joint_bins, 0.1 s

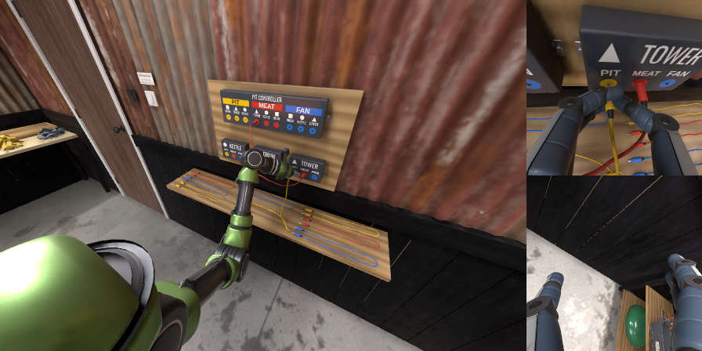R joints 6 -40 132 18 -63 27, 383 -244 738, 85 -24 -47, 23 -63 74, 126, tips 0 -75 146, 12 74 147, -12 74 147. L joints 12 39 104 59 -97 83, 739 220 1084, 79 -17 -59, -15 -99 7, 0, tips 0 6 143, 12 2 142, -12 -13 148. Torso joints 491. Base. Head 27 34. Camera 110 41 1515, 73 38 -57, 46 -89 0

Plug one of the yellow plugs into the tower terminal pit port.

128 128 128 128 128 128 255 128 128 128 128 128 128 128 128 128 128 129 126 128 129 127 0 128 127 127 128 129 128 128 129 127 128 128 128 128 128 128
